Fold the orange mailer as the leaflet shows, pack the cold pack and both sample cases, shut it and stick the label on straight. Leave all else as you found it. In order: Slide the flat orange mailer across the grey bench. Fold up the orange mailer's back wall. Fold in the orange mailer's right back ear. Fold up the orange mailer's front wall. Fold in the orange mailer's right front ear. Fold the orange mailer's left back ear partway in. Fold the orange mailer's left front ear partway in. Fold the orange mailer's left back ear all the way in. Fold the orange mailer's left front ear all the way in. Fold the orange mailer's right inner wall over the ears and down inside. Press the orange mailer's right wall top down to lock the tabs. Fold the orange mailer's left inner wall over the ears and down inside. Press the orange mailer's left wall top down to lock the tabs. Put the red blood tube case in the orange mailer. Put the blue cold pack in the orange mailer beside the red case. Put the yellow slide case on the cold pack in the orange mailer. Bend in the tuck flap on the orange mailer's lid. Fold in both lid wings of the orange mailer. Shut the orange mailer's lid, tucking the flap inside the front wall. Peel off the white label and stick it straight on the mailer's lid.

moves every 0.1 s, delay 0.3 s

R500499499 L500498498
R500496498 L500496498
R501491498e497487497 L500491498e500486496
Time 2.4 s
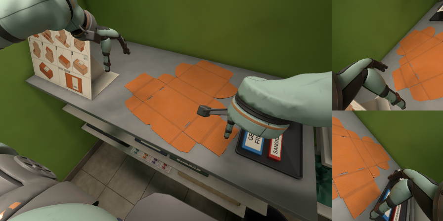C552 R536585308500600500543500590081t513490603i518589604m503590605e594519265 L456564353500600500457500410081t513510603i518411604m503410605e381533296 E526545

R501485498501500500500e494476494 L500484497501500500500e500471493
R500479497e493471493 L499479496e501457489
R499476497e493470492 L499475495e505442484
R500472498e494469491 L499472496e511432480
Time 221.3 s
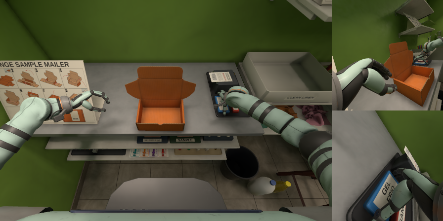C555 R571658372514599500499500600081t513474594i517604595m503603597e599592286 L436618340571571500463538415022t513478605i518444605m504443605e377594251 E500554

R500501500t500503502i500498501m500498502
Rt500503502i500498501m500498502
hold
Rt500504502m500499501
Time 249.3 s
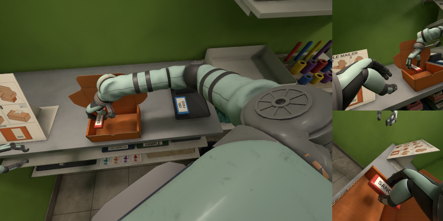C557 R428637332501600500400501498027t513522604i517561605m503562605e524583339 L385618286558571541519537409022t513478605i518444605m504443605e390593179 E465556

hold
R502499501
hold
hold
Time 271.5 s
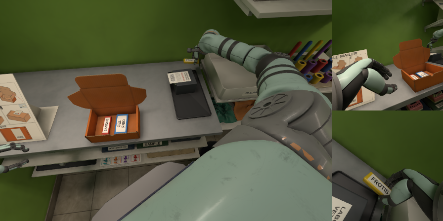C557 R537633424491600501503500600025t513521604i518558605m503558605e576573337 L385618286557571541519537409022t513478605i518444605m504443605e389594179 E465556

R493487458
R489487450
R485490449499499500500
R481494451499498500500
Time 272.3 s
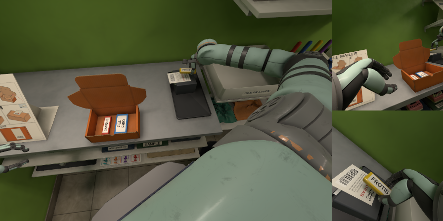C556 R528628396492600501501499600025t513521604i518558605m503558605e590567329 L385618286557571541519538409022t513478605i518444605m504443605e389594180 E465556

R475498452
R476498452499498501500
R475499453499497501500
R475499453500497500500
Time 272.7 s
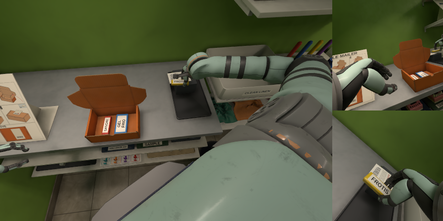C557 R517628375492600500497499600025t513521604i518558605m503558605e592568327 L385618286557571541519537409022t513478605i518444605m504443605e389594179 E465556

R475499454500497500500
R473499457499497500500
R470499461499498500500
R466500469500498500500e462532501
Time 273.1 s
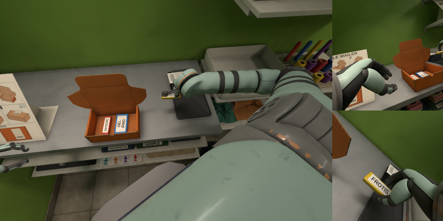C557 R508628357491600500494499600025t513521604i518558605m503558605e588577327 L385618286557571541519537409022t513478605i518444605m504443605e389594179 E465556

R463500476e457530501
R458500484e452527500
R454501490499499500500e448523499
R451500494e447516500
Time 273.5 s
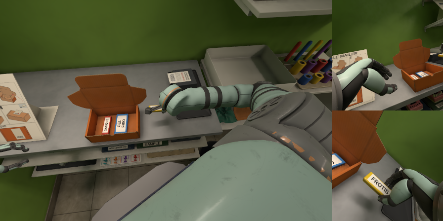C556 R492629339491600500490499600025t513521604i518558605m503558605e574592327 L385618286557571541519537409022t513478605i518444605m504443605e389594179 E465556

R450500497e447509500
R449500499e449503500
R452503499e453498500
R463514501e467496501
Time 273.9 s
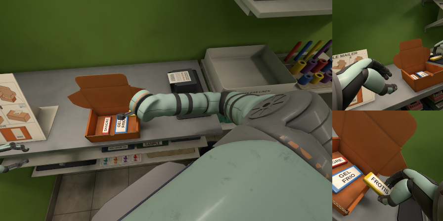C557 R471629335492600499490500599025t513521604i518558605m503558605e552602327 L385618286557571541519537409022t513478605i518444605m504443605e389593179 E465556

R477523502e482496501
R491516502
hold
R503500501
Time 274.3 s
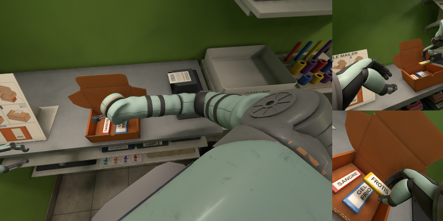C557 R452634335492600499490500599025t513521604i518558605m503558605e532602326 L385618286557571541519537409022t513478605i518444605m504443605e390593179 E465556

hold
R501501500
R499513501
R498526502
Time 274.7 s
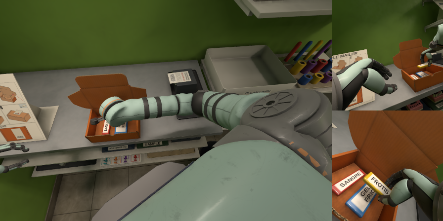C557 R450637335492600499489500599025t513521604i518558605m503558605e530602326 L385618286557571541519538409022t513478605i518444605m504443605e389594179 E465556

R499528502
R500523501e498500500
R500517500e498499501
R501511500t501514497i499490498m501495499
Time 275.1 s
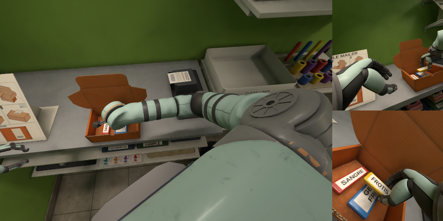C557 R449645336492600499489500599025t513521604i518558605m503558605e530602326 L385618286557571541519538409022t513478605i518444605m504443605e390594179 E465556

R501505500t500505499i500497499m500498499
Rt500499500i500501500m500501500
Rt500499500i500502500m500502500
Rt500499500i500502500m500503500
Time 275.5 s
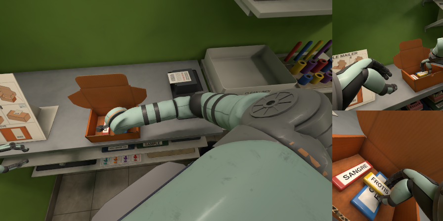C557 R449653336492600499489500599025t513520605i518558605m504558605e529602326 L385618286557571541519538409022t513478605i518444605m504443605e389593179 E465556

Rt500498500i500502500m500503500
R502499500t500494500i500505500m500507501
Rt500492500i500507500m500510501
Rt500494500m500511501
Rm500509500
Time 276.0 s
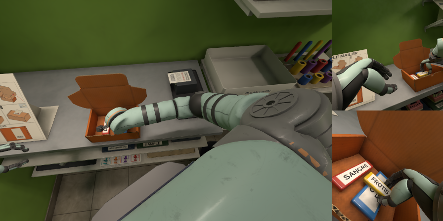C557 R449653336491600499489500599030t513518605i518561605m503560604e529602326 L385618286557571541519538409022t513478605i518444605m504443605e389593179 E465556

Rm500507500
hold
Rm500502501
R501499500
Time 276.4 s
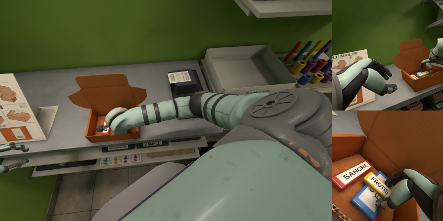C556 R449653336491600499489500599045t512511605i518567605m503570605e529602326 L385618286557571541519538409022t513478605i518444605m504443605e389594179 E465556

Rm500500501
Rm500499501
hold
Rm500498500
Rm500498500
Rm500498500
Rm500497500
R501498499
R501488499500499500500m500497500
R501476499500497500500t500503500i500497500m500497500
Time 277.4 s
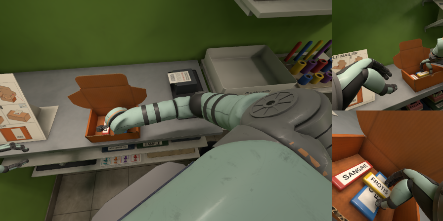C557 R449653337492600499489500599046t512511605i518567605m503571605e529602326 L385618286557571541519538409022t513478605i518444605m504443605e389594179 E465556

R502466500501492500500t500501500i500499500m500499500e505489512
R502462500501486499500t500506500i499496500m500498500
R503469499501483498500t500502500i500498500m500497500
R505481498501482498500t500505500i500497500
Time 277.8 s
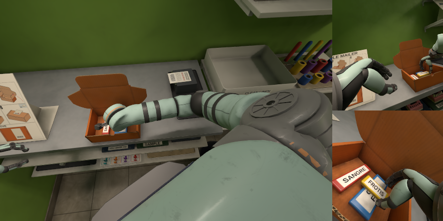C557 R449646336492600499486500599043t513512605i518566605m503567605e530602326 L385618286558571541519538409022t513478605i518444605m504443605e390593179 E465556

R506488497500482499500t501512498i500492499m500495499
R506490497500483499500t500501500i500499500m500499500
R506490497501483499500t500497500i500502500
R506491497501482499500
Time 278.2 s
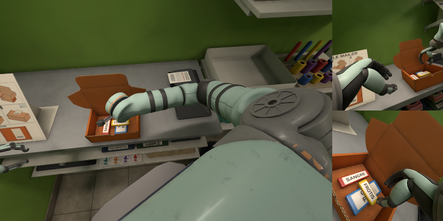C557 R450635336494600499460499592036t513516605i518563605m503564605e534595333 L385618286557571541519538409022t513478605i518444605m504443605e389594179 E465556

R506491497500483499500e512483511
R506491498500483498500
R506491498501483498500
R506491497501483499500
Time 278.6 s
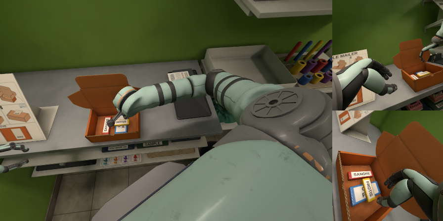C557 R452631334496600499437498578035t513516604i518563605m503563605e540589338 L385618286557571541519538409022t513478605i518444605m504443605e389594179 E465556

R506490497500482499500
R506491497500484499500
R504494498500490500500
hold
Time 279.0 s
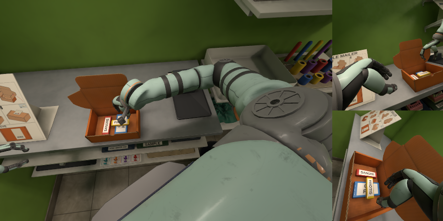C557 R454628333499600500419499559036t513515604i518564605m503563605e545583342 L385618286557571541519538409022t513478605i518444605m504443605e389594179 E465556

R501499500500500500500
hold
hold
R501498499 B500505492
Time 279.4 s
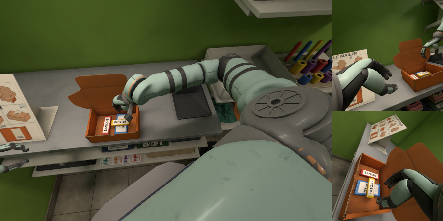C557 R455626333500600500412500548036t513515604i518564605m503563605e548579343 L385618286557571541519537409022t513478605i518444605m504443605e389594179 E465556

B500515479
B500525464
B501533452
B502540442
B502546434
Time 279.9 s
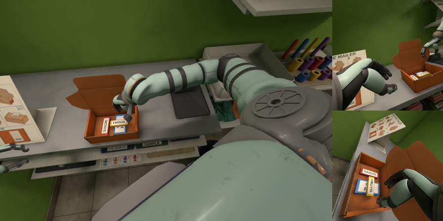C557 R455626333499600500412499548036t513515604i518564605m503563605e547579341 L385618285557571541519537409022t513478605i518444605m504443605e386593179 E465556

B502549430
B502549429
B502546432
B502542438
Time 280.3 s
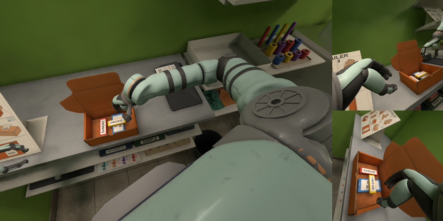C556 R455626333500600500412500548036t513515604i518564605m503563605e547579344 L385618286557571541519538409022t513478605i518444605m504443605e389594180 E465556

B502537447
B501529458
B500519471
B500510486
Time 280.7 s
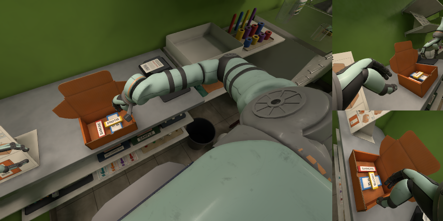C556 R456626333500600500412500548036t513515604i518564605m503563605e548579344 L385618286558570542519538409022t513478605i518444605m504443605e390594180 E465556

hold
hold
hold
hold
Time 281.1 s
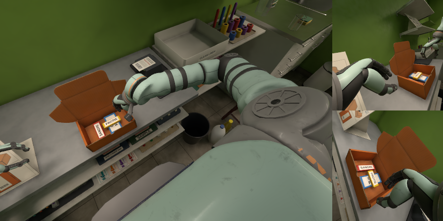C556 R456626334500600500412500548036t513515604i518564605m503563605e550579344 L386618287558570541519538409022t513478605i518444605m504443605e391593180 E465556

hold
E504500
E524499
E555497
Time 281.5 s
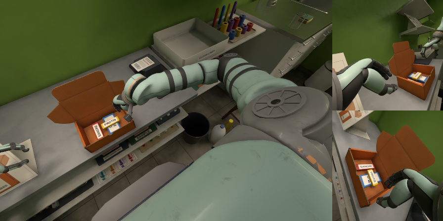C557 R455626333499600500412500548036t513515604i518564605m503563605e547579343 L385618286557571541519537409022t513478605i518444605m504443605e389594179 E465556

E586496
E605495
E606495
E586496
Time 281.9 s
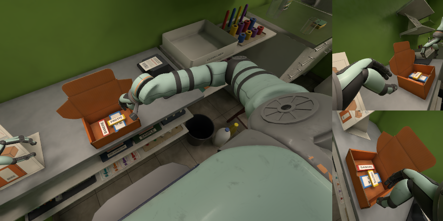C556 R465626336500600500417500556036t513515604i518564605m503563605e558579338 L390618296561571536511538408022t513478605i518444605m504443605e385594189 E470556

E553497
hold
hold
hold
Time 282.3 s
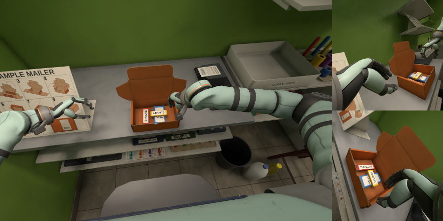C555 R511626340500600500449500586036t513515604i518564605m503563605e596579302 L427618335570571507471537412022t513478605i518444605m504443605e376594241 E495555

hold
R501499499
hold
R501499499500497500500 L504496503499499499500
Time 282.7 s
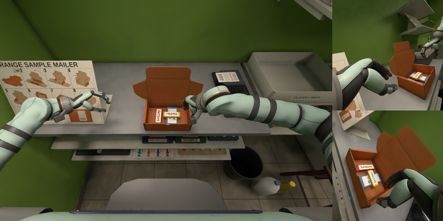C555 R521626338500600500457500590036t513515604i518564605m503563605e602579293 L436619341571571500463537415022t513478605i518444605m504443605e378594251 E500554

R503499501500487500500 L515487517496493495500
R505500504500478501500 L525479532493487491500
R505500505501474501500 L530475539492485489500
R505500505501473501500 L531475539492485489500
R505499505500473501500 L533476535493486491500
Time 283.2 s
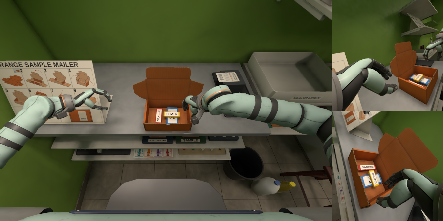C555 R521626339500600500449500586036t513515604i518564605m503563605e604578293 L439616344573568502468536412022t513478605i518444605m504443605e378594255 E500554

R505499504500473501500 L537476530495489493500
R505500504501473501500 L543477523498494496500e519496535
R504500504501473501500 L543481516
R504499504501473501500 L527488509
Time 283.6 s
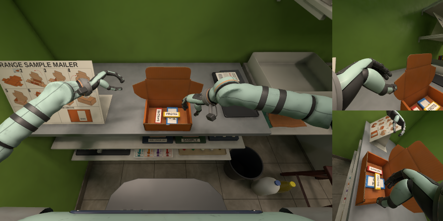C555 R523627341498600500419499559036t513515604i518564605m503563605e606571293 L452606361581557510493528404022t513478605i518444605m504443605e380588270 E500554

R504504504501475501500 L508495502500499500500
R502519502500482500500
R500529499500490500500
R499520499
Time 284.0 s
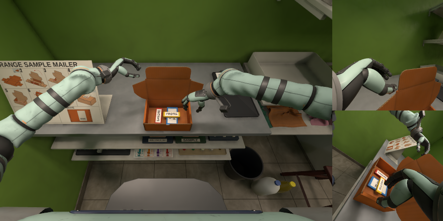C555 R525627343497600500402497522036t513515604i518564605m503563605e604568296 L468599369583555513499526403022t513478605i518444605m504443605e388588282 E500554

hold
hold
hold
hold
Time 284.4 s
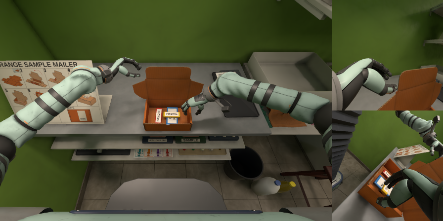C555 R525636344496600499400496504036t513515604i518564605m503563605e600575297 L468599370583554514499526403022t513478605i518444605m504443605e389589282 E500554

hold
R500498498
hold
hold
R500500499t500501500m500499500 L502498498
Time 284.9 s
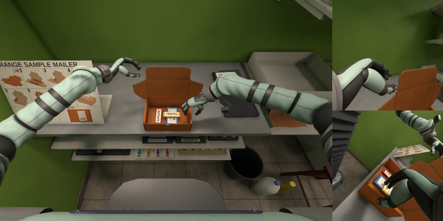C555 R525637344496600500400496504036t513515604i518564605m503563605e600575297 L468599370583554514499526403022t513478605i518444605m504443605e389589282 E500554

R499508499t500505500i500496500m500495500 L507498498
R499516499 L513498499
R500518499t500505500i500496500m500495500 L516498499
R501515499t500504500i500496500m500495500 L516498499
R500508499t500504500i500496500m500495500 L516499498
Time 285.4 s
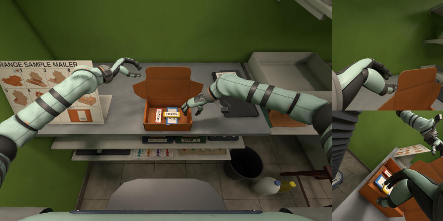C555 R525639344496600500400496504034t513516604i518563605m503562605e600576297 L470599369583554514499526403022t513478605i518444605m504443605e390589282 E500554

R500502499t500504500i500496500m500495500 L515499498t500497500i500502500m500502500
Rt500504500i500496500m500495500 L509498498t500495500i500505500m500504500
R500499498t500504500i500496500m500495500
R500499499t500504500i500496500m500495500 Lt500495500i500505500m500504500
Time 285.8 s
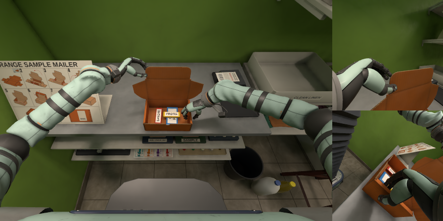C555 R525645344496600500400496504022t513522605i518557605m503556605e598580296 L477599369583554514499526403022t513478605i518444605m504443605e394593284 E500554

R500500499t500504500i500496500m500494500 L500499499502500500500t500495500i500505500m500504500
R500500499t500505500i500496500m500494500 L500499497508500500500i500505500m500504500
R500500499t499500500i500495500m500499499 L500499495514500499500t500495500i500505500m500504500
R500500499i500495500m500500499 L500499494517500499500t500495500i500506500m500504500
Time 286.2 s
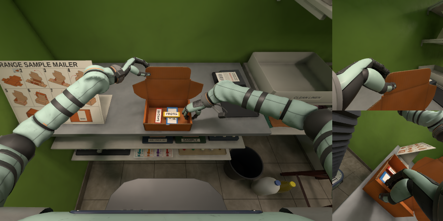C555 R525646344496600500400496504014t513526605i518553605m503550606e597580296 L479599369583554514499526403014t513474605i518448605m504447605e396594284 E500554

Ri500495500 L500500495518500500500t500495500i500504500m500504500
Rt500502500i500497500 L501500495518500500500t500500499i500501499m500504500
Rt501512496i499494497m500496498 L501500495517500500500m500504500
Rt503522491i499488494m500493496 L501500495517500500500t499492498i500507498m500500499
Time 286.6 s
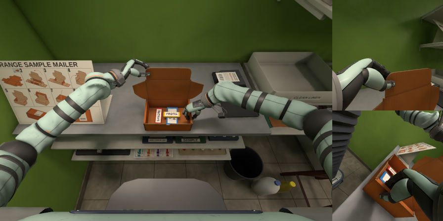C555 R525646344496600500400496504008t513527605i518548605m503548606e597581296 L479599368583551524500543410004t513469605i518453606m504452605e397598280 E500554

Rt504528487i499484491m501491495 L501500496518500500500t500482494i499514495m500502498
Rt503526488i499484492m501491496 L500500496518500499500t501473489i498520492m500505497
L500500496518500499500t502471486i498523490m500506497
L500500498518500500500t501472486
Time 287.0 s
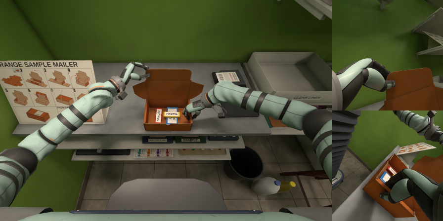C555 R525647344496600500400496504005t513529604i518546605m503547605e597581296 L479599367583543536499565424002t514469605i518452606m504456605e397601277 E500554

L500500499518500500500
L500500499518500500500i499523489m500502499
L500500497518500499500
L500502494518500499500
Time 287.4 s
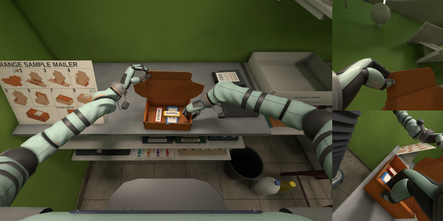C555 R525646344496600500400496504004t512530604i516546605m504547605e597581296 L479599366583531546499583444000t516467605i517453606m504459603e397601277 E500554

L499503491518500499500t498471486i499521490m500501499
L500506488518500499500
L500509487517500499500
L500513488513500499500
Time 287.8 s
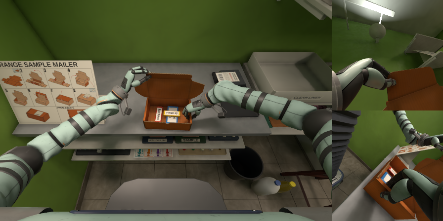C555 R525646344496600500400496504004t512530604i516546605m504547605e597581296 L479600365583519552499595468000t516468605i517454606m504460602e400602279 E500554

L500517489509499499500
L500519491t498475487m501505498
L499520493499500500500m501507497
L499520496497500501500t499477488m501509495
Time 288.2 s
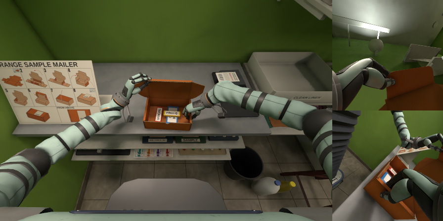C555 R525646344496600500400496504004t512530604i516546605m504547605e597581296 L479604361584506555500600491000t515465605i518454606m503458603e404605278 E500554

L500518499
L500512500t502475487i498516492m500513493
L499504501497500500500
L499494501492500501500t506476488i498515493m498517491
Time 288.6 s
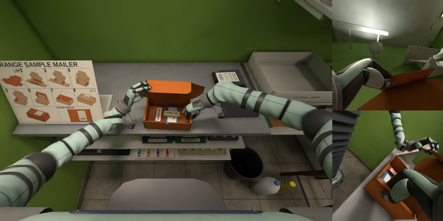C555 R525647344496600500400496504004t512530604i516546605m504547605e597581296 L479612358583504555500600493000t512465604i518457605m504453605e407607277 E500554

L499485500487500501500
L498482500484499501500
L498484500485499501500t505481492i498512495m498511494
L499488500490500500500t501493498i499504499m499502499
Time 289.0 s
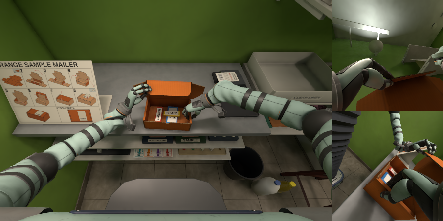C555 R525647344496600500400496504004t512530604i516546605m504547605e597581296 L479614358583505555501600491000t509465604i518457605m508451605e407608276 E500554

L499493500494500500500t499500500i501500500m501498501
L499495500496500500500t499501500i502500500m501497501
Rt503524489i501483491 L498495500497500500500t499498499i500502499m501499500
L490495500497500500500t500498499i500498500m501499500
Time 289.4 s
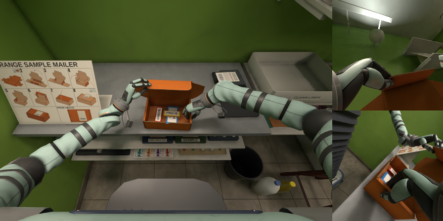C555 R525646344496600500400496504004t512530604i516546605m504547605e597581296 L479608358583517553500595470000t510466605i516456606m505454605e400606273 E500554

Rt502519493i501486494m500493497 L482496500496500500500t500501499i500496499m501496500
R500498498t500506498i500495499m500498499 L477496500496500500500t501508499i501487499m500490500
R500497498t500499500i499500500m500501500 L478496500496500500500t502512499i500484497m499490500
Ri498501500 L487496499t502509500i500488499m498494500
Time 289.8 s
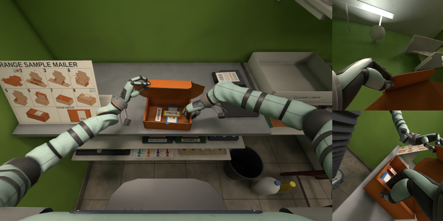C555 R525646344496600500400496504004t512530604i516546605m504547605e597581296 L478606358583520552500594465001t510468605i518457606m506452605e398605272 E500554

Rt500499500i499502500m500502500 Li499496500m498499500
Rt500499500i499503500m500503500 Lt501501501i500501501m498501500
Rt500495500i499506500m500506500 Li500502501
Rt500490500i500511500m500511500
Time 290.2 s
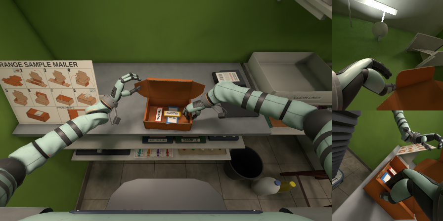C555 R525646344496600500400496504008t513528604i516548605m504548605e598581296 L469605359583523550499591459023t512477604i518442604m506442605e392601270 E500554

Rt500492500i501510500 Lm499500500
Ri502506500
hold
R500497499i501501500 L498499499
